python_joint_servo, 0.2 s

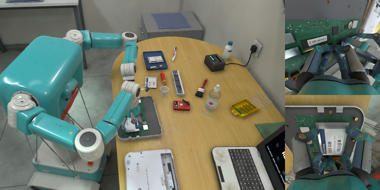R joints 88 38 -63 98 88 -97 -77, 466 -86 793, 0 1 -100, -90 44 1, 87, tips 0 -50 123, 51 0 123, 0 51 124, -52 0 123. L joints 79 45 -66 114 -109 55 62, 458 -7 782, 22 -60 -77, 85 -28 46, 4, tips 0 10 123, 7 0 122, 0 -8 123, -10 0 123. Torso joints 252. Base. Camera 615 -794 1674, -10 71 -69, 99 16 3
right.servo_j([1.534, 0.665, -1.100, 1.707, 1.535, -1.699, -1.341])
right.gripper.move(0.087)
right.move_thumb(0.000, -0.050, 0.123)
right.move_index(0.051, 0.000, 0.123)
right.move_middle(0.000, 0.051, 0.124)
right.move_ring(-0.052, 0.000, 0.123)
left.servo_j([1.382, 0.779, -1.156, 1.991, -1.900, 0.953, 1.081])
left.gripper.move(0.004)
left.move_thumb(0.000, 0.010, 0.123)
left.move_index(0.007, 0.000, 0.122)
left.move_middle(0.000, -0.008, 0.123)
left.move_ring(-0.010, 0.000, 0.123)
torso.move(0.252)
base.move(0.000, 0.000, 0.000)

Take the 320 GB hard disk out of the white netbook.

right.servo_j([1.546, 0.667, -1.091, 1.704, 1.549, -1.710, -1.344])
right.gripper.move(0.072)
right.move_thumb(0.000, -0.017, 0.115)
right.move_index(-0.002, 0.000, 0.104)
right.move_middle(0.000, -0.002, 0.104)
right.move_ring(0.001, 0.000, 0.104)
left.servo_j([1.373, 0.774, -1.162, 1.985, -1.903, 0.947, 1.078])
left.gripper.move(0.009)
left.move_thumb(0.000, 0.009, 0.123)
left.move_index(0.018, 0.000, 0.126)
left.move_middle(0.000, -0.014, 0.125)
